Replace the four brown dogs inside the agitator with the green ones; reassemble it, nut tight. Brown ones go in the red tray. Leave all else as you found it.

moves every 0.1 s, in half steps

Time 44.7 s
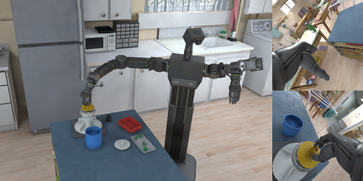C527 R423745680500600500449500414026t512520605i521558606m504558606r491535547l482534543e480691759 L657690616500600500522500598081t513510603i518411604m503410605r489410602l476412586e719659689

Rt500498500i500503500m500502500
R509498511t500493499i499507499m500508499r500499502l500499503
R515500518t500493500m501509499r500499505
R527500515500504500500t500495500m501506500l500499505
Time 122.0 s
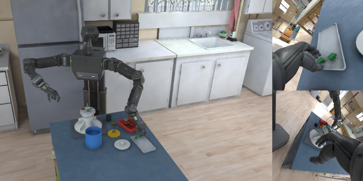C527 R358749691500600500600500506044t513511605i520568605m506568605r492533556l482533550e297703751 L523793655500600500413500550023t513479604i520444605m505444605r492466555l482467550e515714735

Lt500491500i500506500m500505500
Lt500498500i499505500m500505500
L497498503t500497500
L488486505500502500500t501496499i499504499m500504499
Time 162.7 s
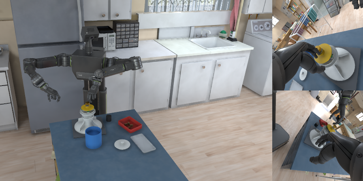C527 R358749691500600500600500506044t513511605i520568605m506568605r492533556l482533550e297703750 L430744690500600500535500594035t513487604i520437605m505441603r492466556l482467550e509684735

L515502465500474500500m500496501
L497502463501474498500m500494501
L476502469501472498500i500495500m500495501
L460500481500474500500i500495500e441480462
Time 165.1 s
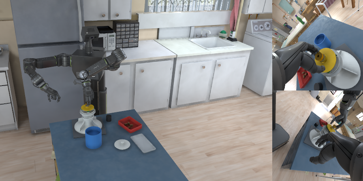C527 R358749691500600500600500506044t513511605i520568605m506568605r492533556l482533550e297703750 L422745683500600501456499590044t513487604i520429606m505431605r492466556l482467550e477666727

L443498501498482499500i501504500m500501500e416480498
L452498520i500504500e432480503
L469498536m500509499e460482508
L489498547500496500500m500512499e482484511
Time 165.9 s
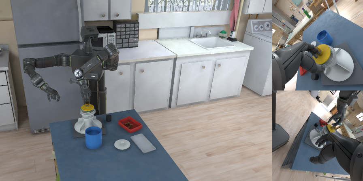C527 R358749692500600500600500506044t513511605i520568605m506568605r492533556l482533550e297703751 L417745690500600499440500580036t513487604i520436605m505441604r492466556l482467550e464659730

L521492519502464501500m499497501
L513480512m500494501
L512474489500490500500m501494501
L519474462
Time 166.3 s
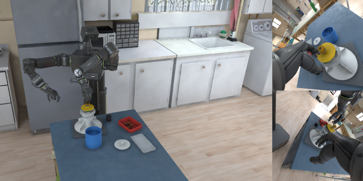C527 R358749691500600500600500506044t513511605i520568605m506568605r492533556l482533550e297703751 L420742691500600500430500572039t513487604i520434606m505436605r492466556l482467550e463658731

L524486438
L527500429
L520512443
L513520466
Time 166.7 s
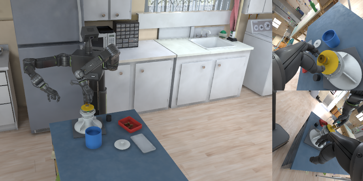C527 R358749691500600500600500506044t513511605i520568605m506568605r492533556l482533550e297703751 L423742681500600501430500571040t513487604i520434606m506435605r492466556l482467550e465660729

L506520489
L502516501
L501510503
hold
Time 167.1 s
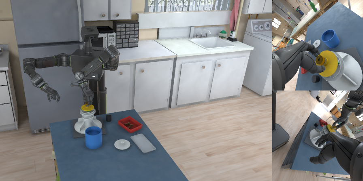C527 R358749691500600500600500506044t513511605i520568605m506568605r492533556l482533550e297703751 L423745680500600500430500571040t513487604i520434606m506435605r492466556l482467550e465662728

hold
hold
hold
hold
L494500513
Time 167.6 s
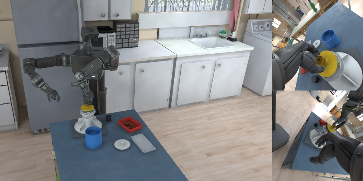C527 R358749691500600500600500506044t513511605i520568605m506568605r492533556l482533550e297703751 L423745680500600500430500571040t513487604i520434606m506435605r492466556l482467550e465662728

L485502520500502500500
L474502517500514500500e485498501
L468502509500530500500e489498501
L462500509499542502500i500502500e495498503
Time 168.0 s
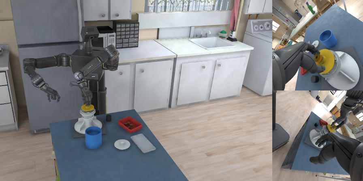C527 R358749691500600500600500506044t513511605i520568605m506568605r492533556l482533550e297703751 L420745682501600500436500576044t513487604i520432606m505429606r492466556l482467550e463662728

L456500520499542502500
L461500531499522502500i500503499m500509499
L471500539500494500500i500501500m500513499
L489500541502470501500m499517498
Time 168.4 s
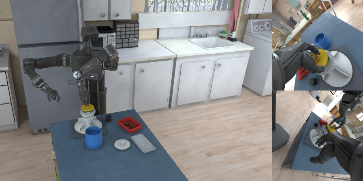C527 R358749691500600500600500506044t513511605i520568605m506568605r492533556l482533550e297703751 L414745684500600500444500583044t513487604i520435605m509425606r492466556l482467550e462661729

L506498540502458501500i500499500m497519497
L510488535502464501500m496514497
L507480523
L516476495500488500500m499498501
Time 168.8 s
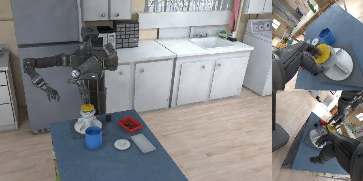C527 R358749692500600500600500506044t513511605i520568605m506568605r492533556l482533550e297703751 L415744689500600500431500573036t513487604i520435605m505443603r492466556l482467550e459660729

L531476470m500493502
L549486453m500492502e534502498
L556498449e537508495
L548512461e526512491
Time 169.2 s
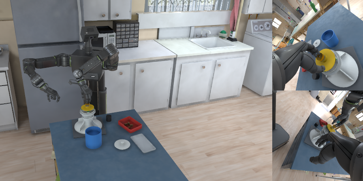C527 R358749691500600500600500506044t513511605i520568605m506568605r492533556l482533550e297703751 L421742683500600500430500571040t513487604i520435605m505435605r492466556l482467550e463660729

L530520478e512514489
L514520490
L504518499
L502510501500500500500
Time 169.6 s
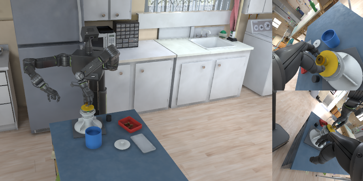C527 R358749691500600500600500506044t513511605i520568605m506568605r492533556l482533550e297703751 L423745680500600500430500571040t513487604i520435605m505435605r492466556l482467550e464662728

L501506503
hold
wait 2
Lt500497500i500503500m500502500
Lt500491500i500508500m500508500
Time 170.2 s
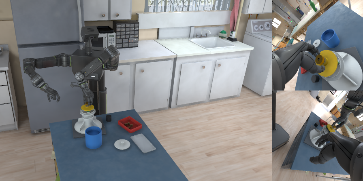C527 R358749691500600500600500506044t513511605i520568605m506568605r492533556l482533550e297703751 L423746680500600500430500571040t513487604i520435605m505435605r492466556l482467550e464662728

Lt500488500i500512500m500512500
Lt500489500i500512500m500512500
Lt500499500i499501500m500500499
Lt501489496i498504498m500502497r500500498l500500498
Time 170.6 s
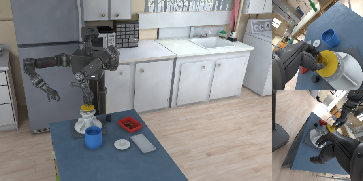C527 R358749691500600500600500506044t513511605i520568605m506568605r492533556l482533550e297703751 L423745680500600500430500571024t513479605i521442606m505443606r492466556l482467550e464662728

Lt502479492i498508496m500507495
Lt502476491i498512496m500509496r500500497
L502498501500504500500t502476491i498515496m500512496l500500498
L502498501500524500500r500500498
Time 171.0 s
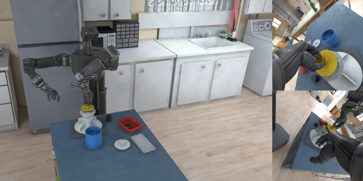C527 R358749691500600500600500506044t513511605i520568605m506568605r492533556l482533550e297703751 L423746680500600500430500571022t513477604i520442605m505443604r492467553l482467548e464662728

L502498501499548502500r500500498l501500498
L501498503499574502500r500500498l501499498
L501498503499592502500e601530499
L501498503500604500500t503476491r500500498l500500498e630562493
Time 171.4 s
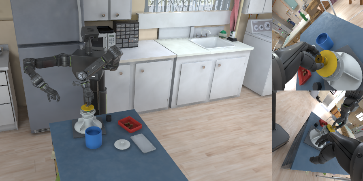C527 R358749691500600500600500506044t513511605i520568605m506568605r492533556l482533550e297703751 L423746680500600500455500589022t512477604i520442605m505443604r492467551l483466545e472662729

L501498503500608500500e643586491
L501498503497610501500m500511496r500499498l500500498
L501498503497610501500
L501498503497608501500
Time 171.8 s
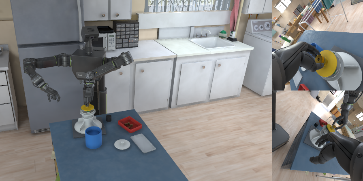C527 R358749691500600500600500506044t513511605i520568605m506568605r492533556l482533550e297703751 L423746680500600501510499599022t513477604i520442605m505444604r492466549l482466543e492674728

L499498504497606501500
L499498502499596502500t502476491r500499499l500499500
L499498504497580501500
L499498504497554501500
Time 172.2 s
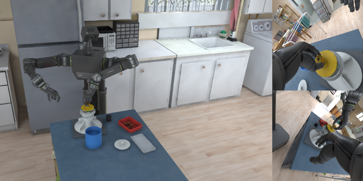C527 R358749691500600500600500506044t513511605i520568605m506568605r492533556l482533550e297703751 L423746680500600501558499582022t514477604i519442605m504444604r492465548l482465543e502679731

L499498504497532501500
hold
Lt499476491i499514496r499499499
hold
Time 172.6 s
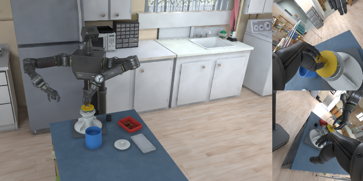C527 R358749691500600500600500506044t513511605i520568605m506568605r492533556l482533550e297703751 L424746680499600500568501573022t515477604i519442605m504444604r492465548l482465543e504681732

hold
L498498506501538498500
L496498505501570498500
L496498505500572500500
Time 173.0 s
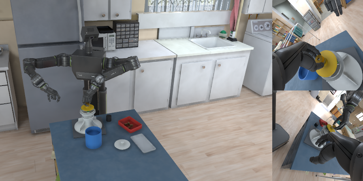C527 R358749691500600500600500506044t513511605i520568605m506568605r492533556l482533550e297703751 L424746680500600500577500563021t514477604i520442605m504444605r491464547l482465543e504683731

L498498506499550502500
L498498506
Lt497476491m501510497
hold
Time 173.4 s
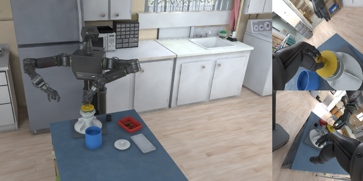C527 R358749691500600500600500506044t513511605i520568605m506568605r492533556l482533550e297703751 L424746680499600500589501546021t515477604i520442605m504444605r491464547l482465543e506687731

hold
hold
L498498506501524498500
L498498506501544498500t496476491
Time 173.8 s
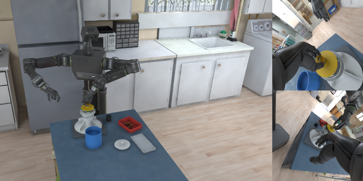C527 R358749691500600500600500506044t513511605i520568605m506568605r492533556l482533550e297703751 L424746680499600500591501542021t515477604i520442605m504444605r491464547l482465543e506688731

L498498506501546498500
hold
hold
L498498508t494477491
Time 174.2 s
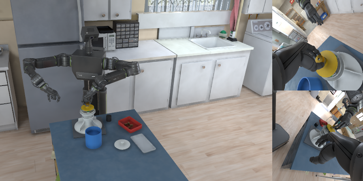C527 R358749691500600500600500506044t513511605i520568605m506568605r492533556l482533550e297703751 L424746680499600500596501527021t515477604i520442605m504444605r491464547l482465543e505692729

hold
hold
Lt495482494i499510497m501508497
Lt498494498i500503499m500503499
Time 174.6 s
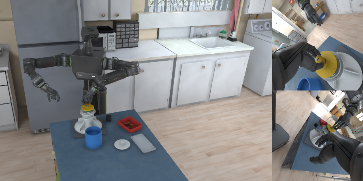C527 R358749691500600500600500506044t513511605i520568605m506568605r492533556l482533550e297703751 L423746680499600500597501526022t514477604i520443605m505443606r491464547l482465543e505692729

Lt501500500i500499500m499501500
Lt501501500i500498500m499500500
Lt501501500i500497500m500499500
L501494503t500502499i500497500m500498499
L501482503t500506500i500494500m500494499r500501501l500500501
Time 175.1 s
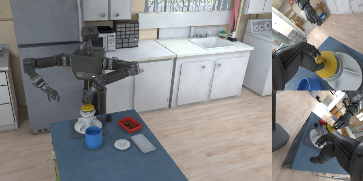C527 R358749691500600500600500506044t513511605i520568605m506568605r492533556l482533550e297703751 L423745680500600500597500526027t515480604i520440605m504441606r491464547l482465543e505692729

L504466506500498500500t499511500i500490500m501488499r500501504l500501503e500482506
L526456523496486499500t498515500i500485500m501485500r500501503
L554452547493470496500t498517500i500483500m501484500r500501505l501502504
L586464572490454493500t499513500i500489500m501489500l501501503
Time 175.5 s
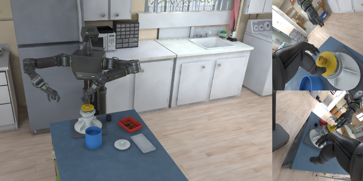C527 R358749691500600500600500506044t513511605i520568605m506568605r492533556l482533550e297703751 L426740682501600499595500531057t513495604i520425605m505426605r491466551l482466546e508688733

L606486589490444493500r500501504l500500502
L606530589494442494500t500503500r500500502l500500501
L598576582499446497500m500499500r500500502l500500501
L581614568502452501500
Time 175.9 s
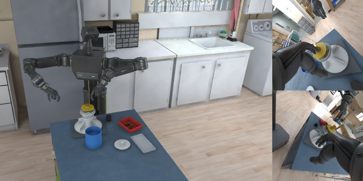C527 R358749691500600500600500506044t513511605i520568605m506568605r492533556l482533550e297703751 L442742695505600495582499557070t513502604i520420605m505420605r491466555l482467549e522690748

L570634558503458503500l501500501e555594564
L561644551504464506500
L556648547504468506500
L551648544504470506500
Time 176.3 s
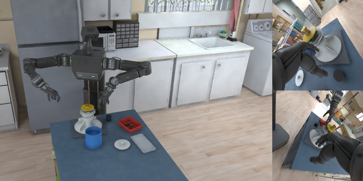C527 R358749691500600500600500506044t513511605i520568605m506568605r492533556l482533550e297703750 L452763702503600498569499572070t513502604i520420605m505419605r491466555l482467550e530703758

Re501500498 L546640540503474505500e514558534
L536616532503480505500e509546524
L526588523501486504500
L516554516501492503500
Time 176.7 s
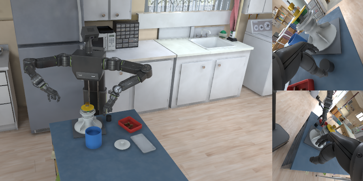C527 R358749691500600500600500506044t513511605i520568605m506568605r492533556l482533550e297703750 L458782707500600500560500580070t513502604i520420605m505419605r491466556l482467550e532711762

hold
L503510505500498500500
hold
hold
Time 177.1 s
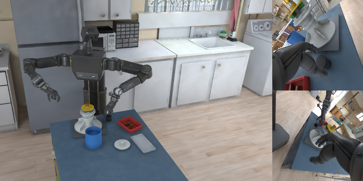C527 R358749691500600500600500506044t513511605i520568605m506568605r492533556l482533550e297703750 L459786708500600500558500581070t513502604i520420605m505419605r491466556l482467550e532712763

hold
L502508501t500496500i499503500m500503500
L504520501t500491500i499508500m500509500
L504530499t500487500i500512500m500512500
L504532501t500487500i500512500m500512500
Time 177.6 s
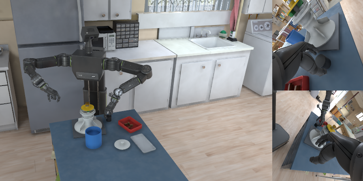C527 R358749691500600500600500506044t513511605i520568605m506568605r492533556l482533550e297703750 L460788708500600500558500581055t513495604i520427605m505427605r491466556l482467550e532713762

L502526501t500488500i500512500m500512500
L501518503t500496500i500502500m500502500
L499510502t501484497i499507499m500507498r500500498l500500499
Lt503469491i499514497m500513496l500500498
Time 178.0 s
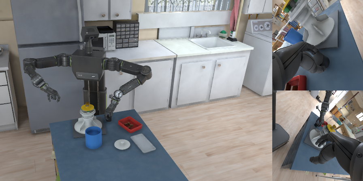C527 R358749691500600500600500506044t513511605i520568605m506568605r492533556l482533550e297703750 L460792708500600500558500581039t513486604i520434605m505435605r491466555l482467549e532713761

Lt504462485i498520495m499518494r500500497
L499498502t504464486l501500498
L496484499t504462484i498523494m499520493r500500498l501500498
L491464495r500500498
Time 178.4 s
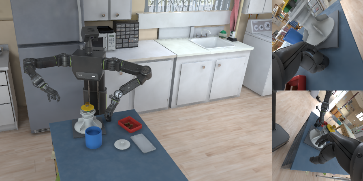C527 R358749691500600500600500506044t513511605i520568605m506568605r492533556l482533550e297703750 L460792708500600500558500582036t513484604i520435605m504436605r491466552l482467547e532713761

L481428488r500500498l500500498
L469396480t503464486i497522494m501519494r500500498
L459370472t502466488i497520495m501517495r500500498l500500498
L450354465t502469490i498519496m500516496r500499498
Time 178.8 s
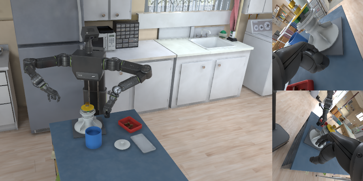C527 R358749691500600500600500506044t513511605i520568605m506568605r492533556l482533550e297703750 L457781705500600500558500582036t513484604i520435605m505436605r492467550l482467545e531711760

L445346461t502472491i499517496m500514496r500499498l500499498
L440346458t502474492i499516497m500513496e470438442
L435348454t501476493i499514497m500512496r500499499
L429354448t501477494m500511497r500499499l500499500
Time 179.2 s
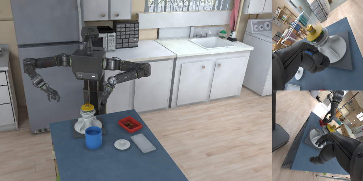C527 R358749691500600500600500506044t513511605i520568605m506568605r492533556l482533550e297703750 L448756698500600500558500582037t513485604i520435605m505436605r492465548l482466543e528703753

L414370439t502476493i498514497m500512496
L402388431t502474493r500499499l500499500
L393416426t503472492i498515497m499513496
L395442429t503468489i498518496m499515495
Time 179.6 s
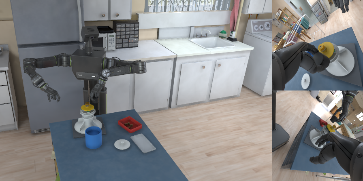C527 R358749691500600500600500506044t513511605i520568605m506568605r492533556l482533550e297703750 L435738688500600501558499581037t513485604i520436605m505436605r492464547l482465543e517692739

L417474444t503466489m499516495
L445498463
L472506483
L489506494t503468489
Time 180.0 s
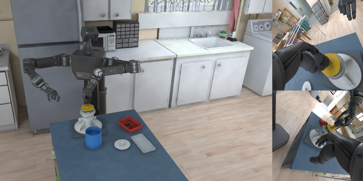C527 R358749691500600500600500506044t513511605i520568605m506568605r492533556l482533550e297703751 L424735680500600501558499581036t513485604i520436605m504436605r492464547l482465543e507689731

Lt503469490i498517496m500514495
Lt503471491m501514496
Li498516497
Lt503472492m500513496
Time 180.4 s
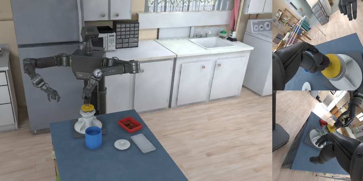C527 R358749691500600500600500506044t513511605i520568605m506568605r492533556l482533550e297703751 L423736680500600500558500581037t513485604i520435605m506436605r492464547l482465543e506690730

L499502502
L502512501t502473492e497502497
L503526499e497502497
L503538499e497510495
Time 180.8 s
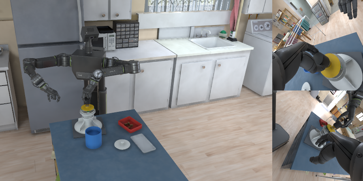C527 R358749691500600500600500506044t513511605i520568605m506568605r492533556l482533550e297703751 L423738680500600500558500581037t513485604i520435605m505436605r492464547l482465543e506690730

L502548501
L501546503
L501544503t502472492
L501536503
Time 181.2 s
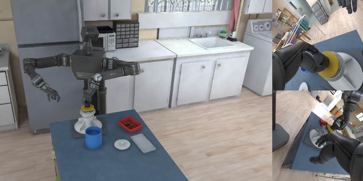C527 R358749691500600500600500506044t513511605i520568605m506568605r492533556l482533550e297703751 L423745680500600500558500581037t513485604i520436605m505437605r492464547l482465543e506692729

L501530503
L501524503
hold
Lt503470490i499516496m500513496
